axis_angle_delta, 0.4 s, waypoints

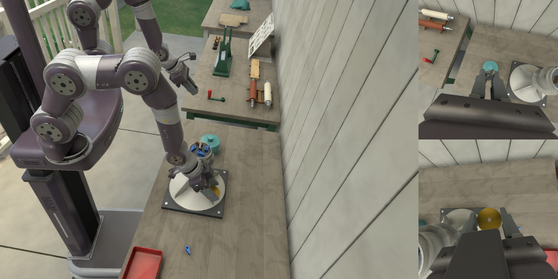R 507 -193 231, 57 0 -82, -1 -100 -1, 53. L 421 242 362, 61 9 -79, -3 -99 -14, 17. Base. Camera 424 -764 988, 6 74 -67, 100 -1 8

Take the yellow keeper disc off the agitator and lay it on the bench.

right position: 2.1 -8.3 -13.8; rotation: -0.03 -0.01 -1.00 10.4; gripper: 4.3
left position: 0.0 0.0 0.0; gripper: 0.0
base: 0.0 0.0 0.0
